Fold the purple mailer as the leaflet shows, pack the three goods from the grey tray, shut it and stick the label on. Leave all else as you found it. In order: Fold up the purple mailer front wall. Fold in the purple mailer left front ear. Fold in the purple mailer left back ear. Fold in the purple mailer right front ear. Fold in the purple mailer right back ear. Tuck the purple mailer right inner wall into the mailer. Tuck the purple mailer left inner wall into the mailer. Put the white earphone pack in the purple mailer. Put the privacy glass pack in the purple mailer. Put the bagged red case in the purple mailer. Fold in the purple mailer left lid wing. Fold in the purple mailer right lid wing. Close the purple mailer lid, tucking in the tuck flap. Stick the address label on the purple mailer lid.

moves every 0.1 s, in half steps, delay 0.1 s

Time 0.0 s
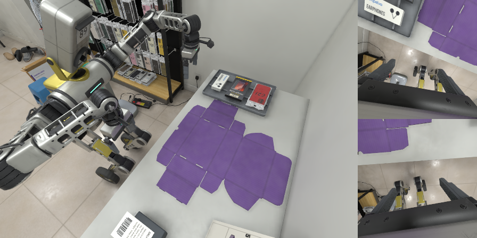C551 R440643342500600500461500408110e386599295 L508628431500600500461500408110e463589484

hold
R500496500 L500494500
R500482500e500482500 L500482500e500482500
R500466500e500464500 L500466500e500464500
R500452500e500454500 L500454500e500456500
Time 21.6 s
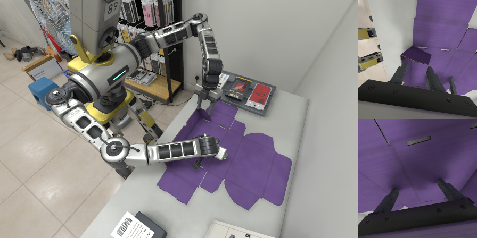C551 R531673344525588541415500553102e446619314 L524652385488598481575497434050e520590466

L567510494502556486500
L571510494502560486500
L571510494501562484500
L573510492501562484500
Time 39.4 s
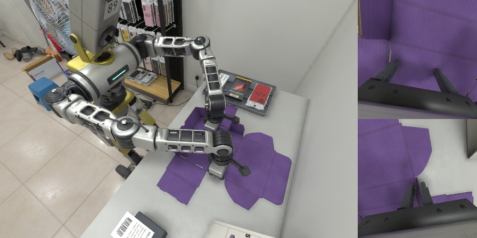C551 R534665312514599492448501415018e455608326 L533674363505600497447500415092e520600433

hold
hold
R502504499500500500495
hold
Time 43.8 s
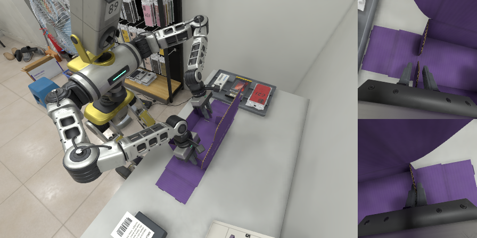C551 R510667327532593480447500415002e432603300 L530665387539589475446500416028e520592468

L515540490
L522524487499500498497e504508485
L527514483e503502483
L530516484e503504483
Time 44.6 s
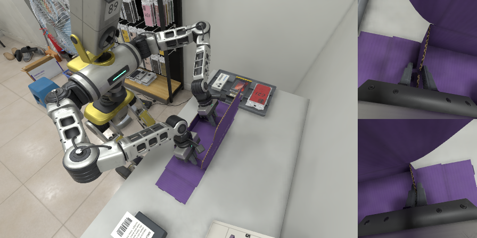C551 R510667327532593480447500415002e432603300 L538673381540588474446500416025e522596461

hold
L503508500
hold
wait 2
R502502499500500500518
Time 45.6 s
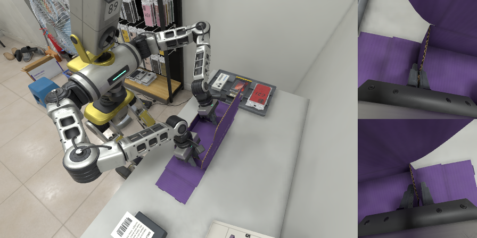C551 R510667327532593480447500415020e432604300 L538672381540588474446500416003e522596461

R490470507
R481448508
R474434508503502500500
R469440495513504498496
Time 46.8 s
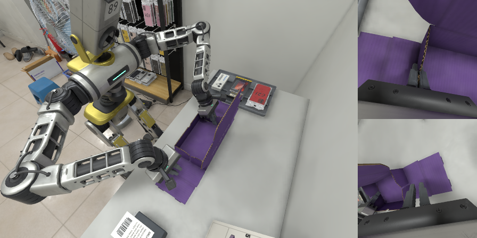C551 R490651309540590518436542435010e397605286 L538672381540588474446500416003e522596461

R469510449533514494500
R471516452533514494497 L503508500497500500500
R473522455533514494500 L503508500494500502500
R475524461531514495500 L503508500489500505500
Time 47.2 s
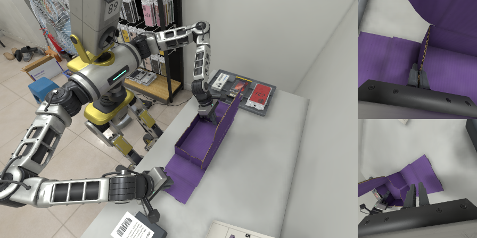C551 R484653300546582533433557452004e388609286 L538672381540588473446499416003e522596462

R481524469524512495500 L503508500486500508500
R489518481515508497500 L503508500481500508500
R496510491507504500500 L503508500481500508500
R506506505 L503508500483500507500
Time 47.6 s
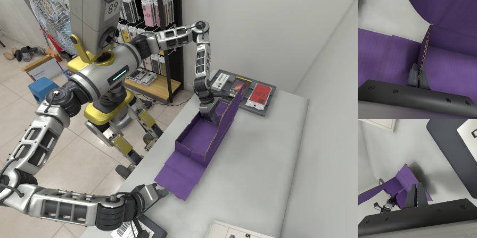C551 R480657294552575542432565467004e382613286 L539672381534587465446487417003e522598467

R516508523 L503508500487500506500
R521510534e516496498 L503508500491500504500
R523510535
R520506532499500498500 L503508500499500498500
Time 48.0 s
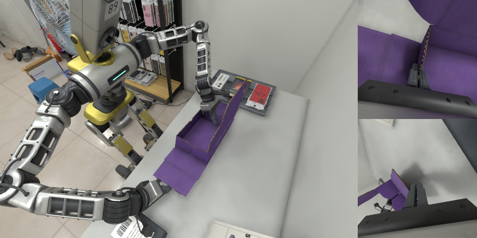C551 R484659299551575542432565467004e384613286 L539672381530586458447479418003e521599471

R514500530498502497500 L503508500504500495500
R512492531497502495506 L502508499507500493500
R512486528 L500508497509500491500
R514478527496496498509 L500510497510500490500
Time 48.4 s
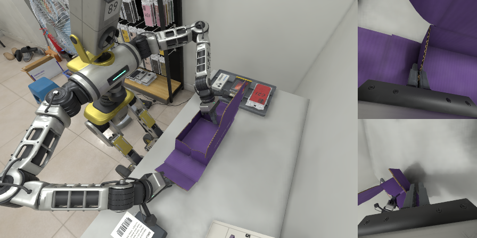C551 R487657305554574539433567467009e385612286 L539672381534587465446488417003e521598468

R515472531492492499500 L500510497511500492500
R520468539487490502516 L500508497510500490500
R526466548481488504500 L502508499509498491500
R532468553476488505516 L502508499505498494500
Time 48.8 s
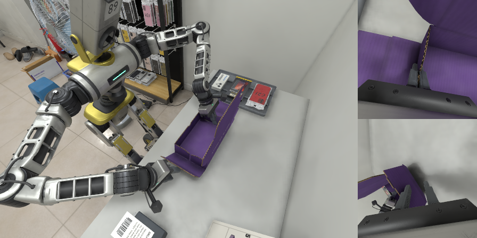C551 R490651311552577537435563459033e388610286 L539672381539588472445497416003e522597464

R533476557475486506500
R532486553475486506508e569468510
R530494542472486505500
R527496532469486508503
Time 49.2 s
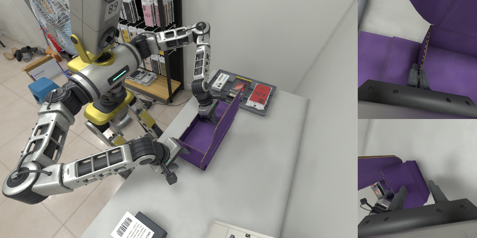C551 R498646323545586524438549439057e405603288 L539672381540588474445500416003e522597462

R525500524469486508500
R524502520469486508500
R523508518468486510500
R525512519468486510500
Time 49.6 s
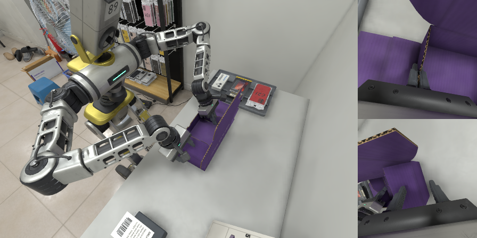C551 R503647328537593506443528423060e418597292 L539672381540588474446500416003e522597462

R524518517468488510500
R520526515469492512503
R516536513471496511503
R514540510479500505497
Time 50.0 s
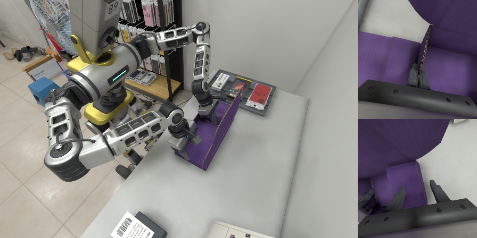C551 R506651331530595489446507416063e428595298 L539672381540588474446500416003e522597462

R512542506490500500500
R508544501496500498496
R506548501499500498500
R502546499498500497494
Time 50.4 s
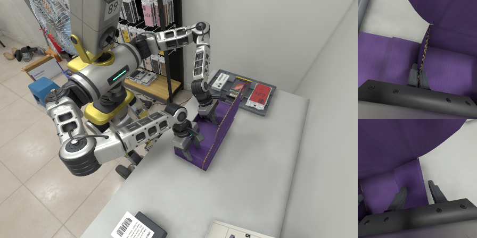C551 R509658332530594481447500415056e433596302 L539672381541587474446500416003e522597462

R497544495495500493500
R494542492493500490493
R494540487492500489500
R492530486495500489491 L500510500
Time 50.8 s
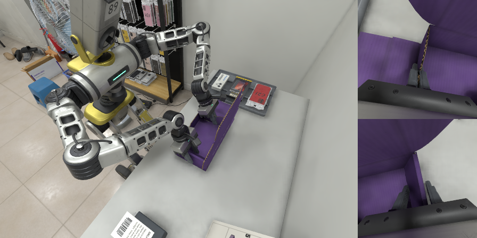C551 R508667332536591478447500415043e433601301 L539672381541587474446500416003e522597462

R496514483497500492500
R498502487498502497500
hold
hold
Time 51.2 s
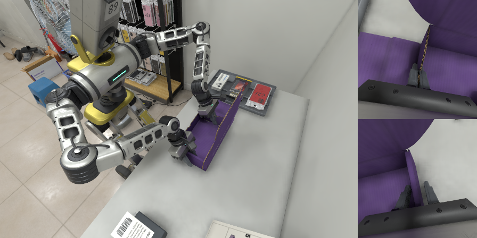C551 R507669329540588475446501416034e431603299 L539672381541587474446500416003e522597462

R500500497500500500466
hold
hold
hold
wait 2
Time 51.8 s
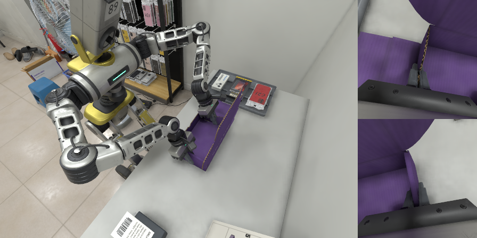C551 R507669329540588475446500416008e431602299 L539672381541587474446500416003e522597462

R502508499500500500507
R502516499
R502524499499500498500
R502532499
R502538499500500500500
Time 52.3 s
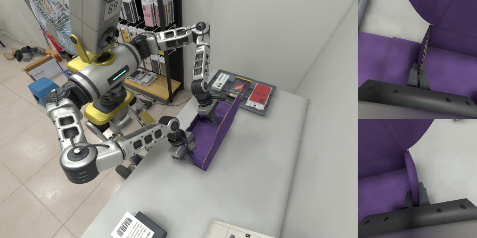C551 R507670329541588474446500416009e431603299 L539672381541587474446500416003e522597462

R501542502
R501542502
hold
hold
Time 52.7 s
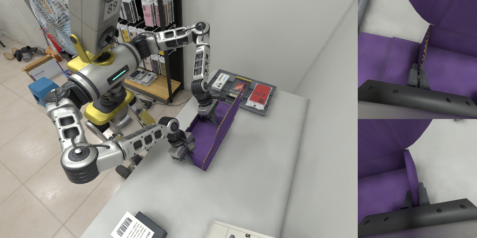C551 R507671329541587474446500416009e431603299 L539672381541587474446500416003e522597462

R503546500
R503550500
hold
R503548500
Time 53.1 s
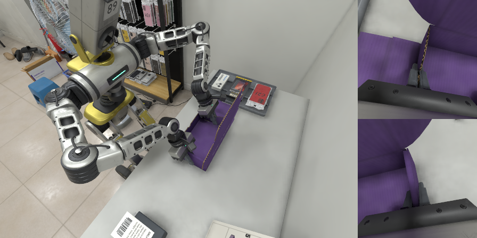C551 R507671329541588474446500416009e431604299 L539672381541587474446500416003e522597461

hold
hold
R503538500e504510502
R502526499e505502504
R504514499498500497507
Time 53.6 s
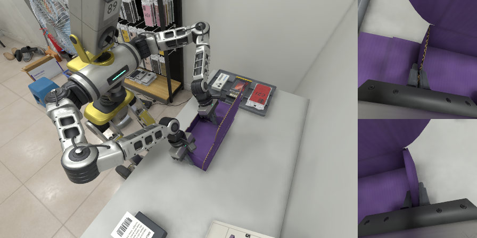C551 R507671329540588475446500416009e431603299 L539672381541587474446500416003e522597462

R504504499499500496510
R504502499499500496506
R503504498498500497500
hold
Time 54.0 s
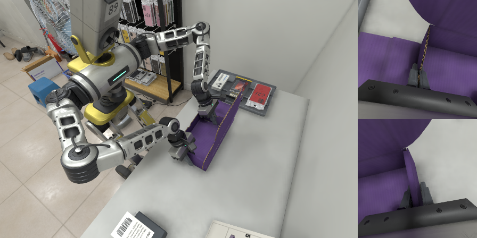C551 R507671329540588475446501416015e431602299 L539672381541587474446500416003e522597462

hold
hold
hold
R500508500500500500497
hold
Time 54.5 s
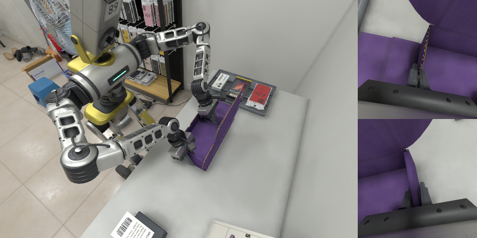C551 R507671329541587474446500416015e431602299 L539672381541587474446500416003e522597462

R500508500500500500497
hold
R502508499500500500497
hold
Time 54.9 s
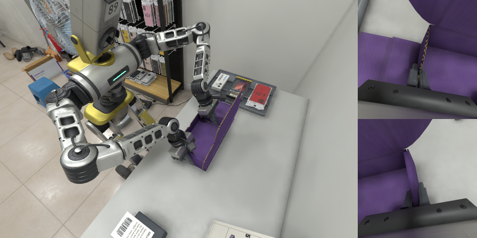C551 R507671329541587474446500416009e431602299 L539672381541587474446500416003e522597462

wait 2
R500514500
R502522499
R502530499
R502536499
R500538500
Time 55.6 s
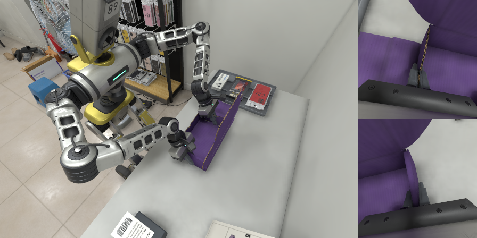C551 R507671329541587474446500416009e431603299 L539672381541587474446500416003e522597462

hold
R500538500
hold
L503504498
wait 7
R500536500500500500495 L503504498500500500518
R502530499
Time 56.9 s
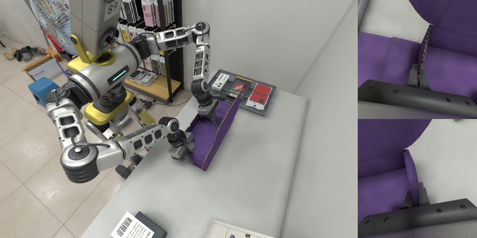C551 R507671329541587474446500416009e431603299 L539672381541587474446500416017e522597462

R502522499 L502502499
R502512499 L492488506
R502504499 L482470513
L474446518
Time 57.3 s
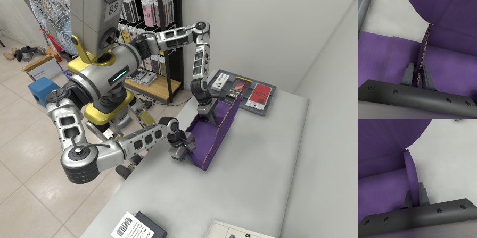C551 R507671329541587474446500416009e431602299 L537669382541587474446500416021e522595464

L469432522
L475428527497500507500
L488438535495498513495
L513460540491494521500
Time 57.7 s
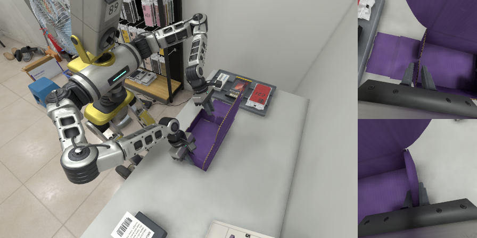C551 R508671328541587474446500416009e431602299 L532655388537588472447496415015e518590474

L534484542486490529497
L546496544483490532500
L546500544483490532500
L547500543483490532500
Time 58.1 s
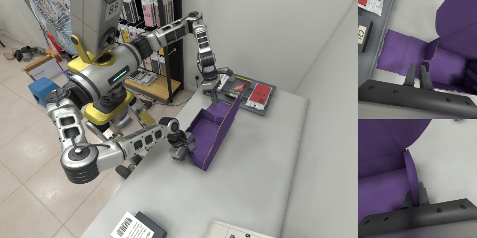C551 R507671328541587474446500416009e431602299 L539652397522591465455478414012e515593485

L547500543483492532496
L546500544483492532500
L544502542483490532500e493514515
L542508542485488530500e494512512
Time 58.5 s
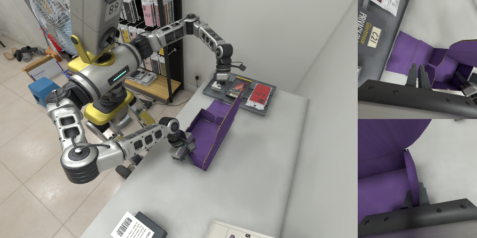C551 R507671328541587474446500416009e431602299 L549652406502589454468457415007e512599493

L539516541484488529500e497514507
R502502499504500499500 L534528542481486528500
R502502499508500497500 L532534541482486527504
R500502500511500495500 L524534534485488523504
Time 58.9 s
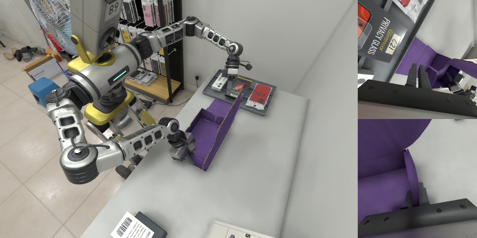C551 R508671328542587475446502416009e431602299 L557656415489581442488441420007e511602495

R499502498513500494500 L517530525487490516497
R499502498514500492500 L509518513494494509500
R499502498514500492500 L501508502
R499502498513500494500 L492506486
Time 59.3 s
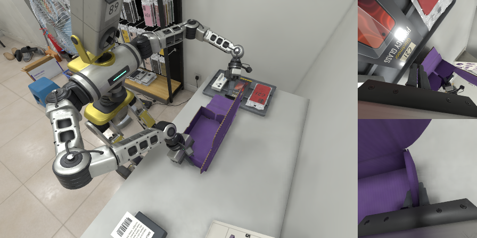C551 R507671328547587483447512416009e426604296 L560661419484575436499435424004e511606495

R499502498509500496500 L484508474
L480510468500500500500
L480508468
R501504502497500502500 L483500475498498497500
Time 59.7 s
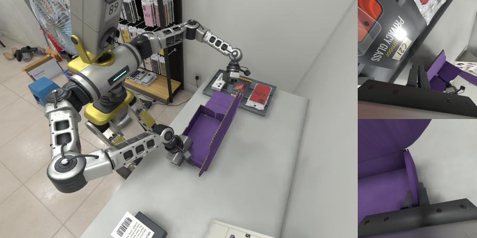C551 R507671328550586487448518417009e423605294 L557663414484575436499435424004e512606494

R501504502495500503500 L485488482497496495500
R502504506492502506500 L485480482
R503502505490502507500 L483476480499500498508
R503502505490502507500 L482472478500502497500
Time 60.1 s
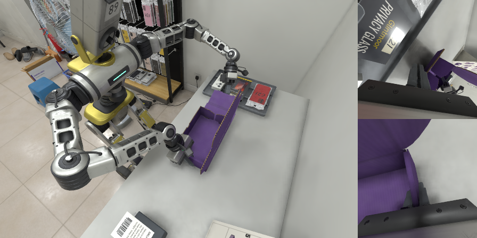C551 R507671328546587481447510416009e425604296 L554660410487574434499434425004e511606496

R503502505492502506500 L482466474503506493524
R502504503492502506500 L475460464506510488500
R502504503492500506500 L469458456510512483516e508474484
L464464449513514481500e511466478
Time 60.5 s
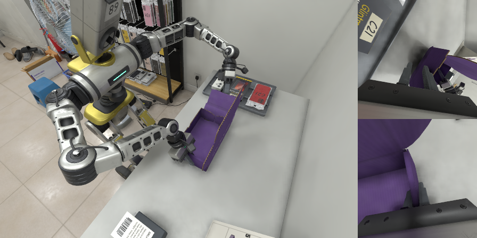C551 R507671328542587475447502415009e430603298 L549652404489577437491437423042e511603495

L465474447515514480513
L465486447517514478500
L469492449518514477503
L480496458520514476500
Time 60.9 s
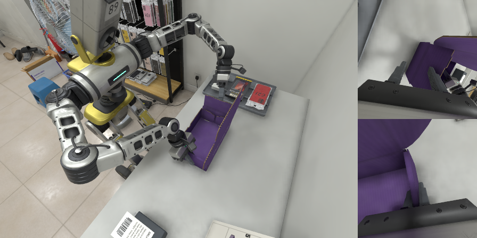C551 R508671328541587474447500415009e431603299 L542647393496585448473449418060e514597489

L489498466522514475500
L494502470523514474500
L494506470523516474500
L494512470524516475500e509470440
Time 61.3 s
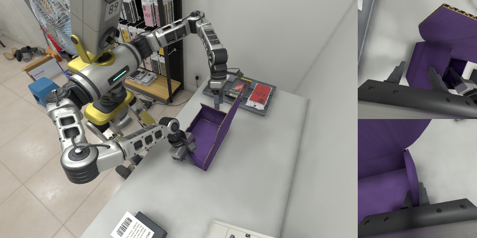C551 R508671328541587474446500416009e431603299 L539647385511593464454472415060e518589475

L494520470524514475503e506468432
L496530473524508475500
L497536478524502478500
L496542483514500485500
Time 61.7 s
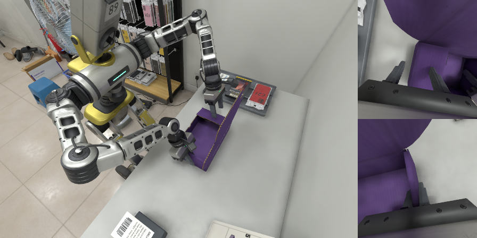C551 R508671328541587474446500416009e431603299 L538651380524595478446494416062e519584464

L499542488503500493494
L501542494498500497500
L502542499498500497494
L501542502495500493500
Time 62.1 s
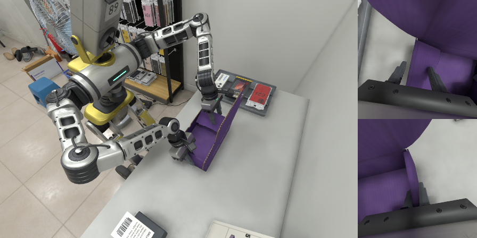C551 R508671328541587474446500416009e431603299 L537660378529594481446500416050e520586457

L503542505494500492493
L507542510495500489500
L509538513494500487491
L511522512493500490500
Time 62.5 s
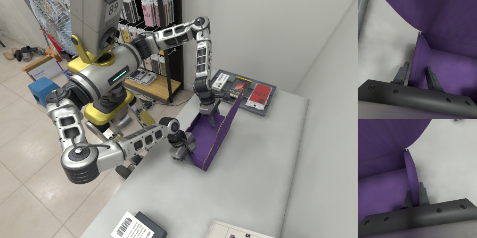C551 R508671328541587474446500416009e431603299 L539669379537590476446500416035e521591458

L512504511495498493500
L511500509
hold
L507500507
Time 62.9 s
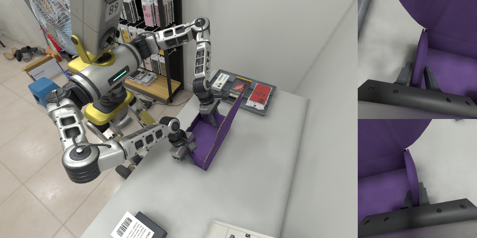C551 R508671329541587474446500416009e431603299 L539670380539588474446499416035e521591460

L507500507502500499472
hold
hold
hold
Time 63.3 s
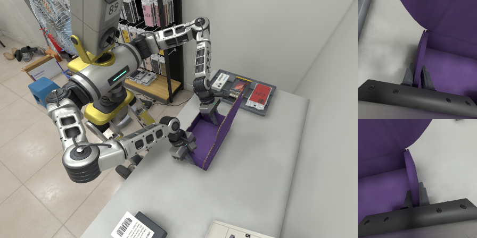C551 R508671329541587474446500416009e432603300 L540669381539588473446498416010e521591461

hold
hold
R500500500500500500500
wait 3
R502500499500500500510 L502512499
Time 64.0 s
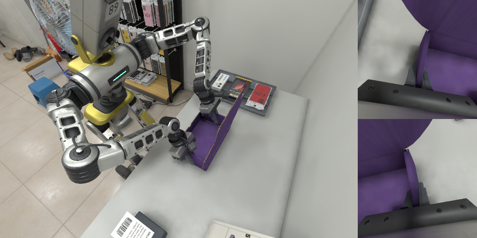C551 R508671329541587474446500416009e431603299 L540669381540588474446500416009e521591461

R502502499500500500504 L503520498
R502512499500500500497 L506528498500500500500
R502522499 L506536498
R502528499 L506540498500500500500
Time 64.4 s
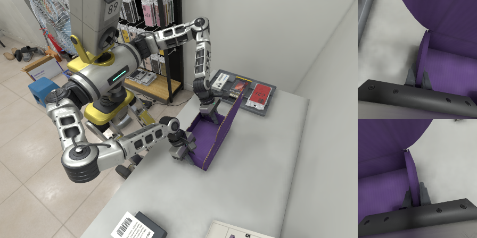C551 R508671329541587474446500416016e432603299 L540670381540588474446500416009e521592460

R502534499498500501497 L506540501
R502534499498500501500 L506540501
L506540501
hold
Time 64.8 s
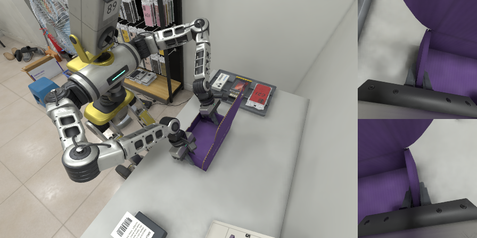C551 R508671329541588475446501416013e432603300 L541671380541587473446500416010e522593460

hold
hold
hold
R503518498 L504522499
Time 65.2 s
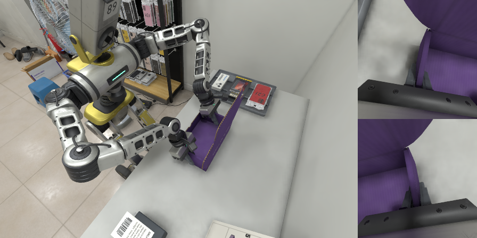C551 R508671329540588475446501416013e432603300 L541671380541587473446500416009e522593460

R503506498498500497511 L502508499500500500515
R503504498 L502504499500500500500
R503504498
hold
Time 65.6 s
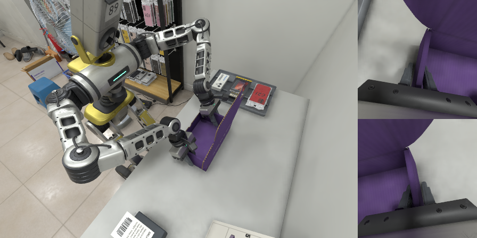C551 R508671329540588475446501416024e432603299 L540671380540588474446500416024e521593460

R502504499 L502502499
R493488505 L493486505
R484468512 L484464512
R474444516 L474438516
